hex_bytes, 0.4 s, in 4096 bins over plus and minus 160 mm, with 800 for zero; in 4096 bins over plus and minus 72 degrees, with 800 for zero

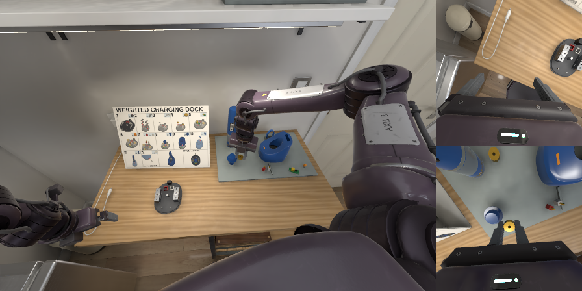R 104 576 448, 0 100 1, 95 0 -30, 23. L -389 537 142, -10 97 22, 92 0 40, 110. Base. Camera 672, 0 75 67, 100 0 0

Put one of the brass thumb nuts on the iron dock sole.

4C249F71B7FA7FF638FFF8027F8804800800800000800800800
